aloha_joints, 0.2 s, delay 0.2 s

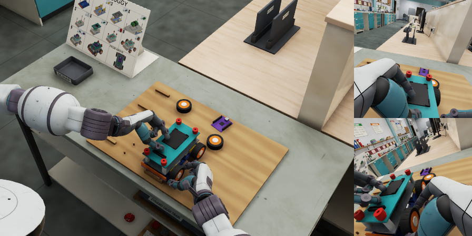R joints 117 64 -84 123 61 -27 91, 727 -73 819, -1 82 -57, 100 1 -1, 33, tips 19 21 153, 21 94 154, 9 55 79. L joints 132 50 -88 125 46 -63 119, 763 25 887, 23 -62 -75, -95 -33 -3, 15, tips 22 -33 153, 23 -83 155, 9 -54 93. Torso joints 198. Base. Camera 111 -545 1905, 54 42 -72, 61 -79 0
[2.308, 0.879, -1.530, 2.189, 0.803, -1.099, 2.078, 0.12, 0.022, -0.033, 0.153, 0.023, -0.083, 0.155, 0.009, -0.054, 0.093, 2.036, 1.113, -1.466, 2.141, 1.069, -0.477, 1.592, 0.28, 0.019, 0.021, 0.153, 0.021, 0.094, 0.154, 0.009, 0.055, 0.079, 0.198, 0.000, 0.000, 0.000]

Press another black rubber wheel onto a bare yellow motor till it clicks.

[2.300, 0.874, -1.538, 2.175, 0.821, -1.092, 2.069, 0.16, 0.022, -0.033, 0.153, 0.020, -0.092, 0.156, 0.009, -0.054, 0.093, 2.035, 1.121, -1.469, 2.135, 1.093, -0.459, 1.561, 0.15, 0.024, 0.057, 0.144, 0.027, 0.059, 0.145, 0.009, 0.055, 0.079, 0.198, 0.000, 0.000, 0.001]
